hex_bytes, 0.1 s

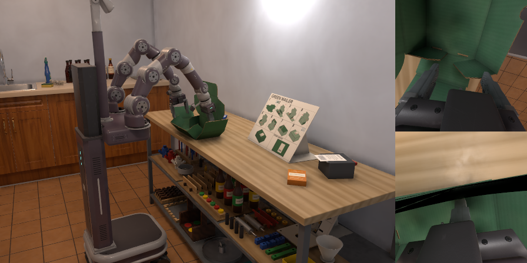R 83 512 1951, 30 94 15, 47 0 -88, 0. L -112 493 2115, 16 98 9, -86 18 -47, 86. Base. Camera 602, 0 28 96, 100 1 0

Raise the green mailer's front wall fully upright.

800800800800800800FFF7F979281A7B680080316C800800800
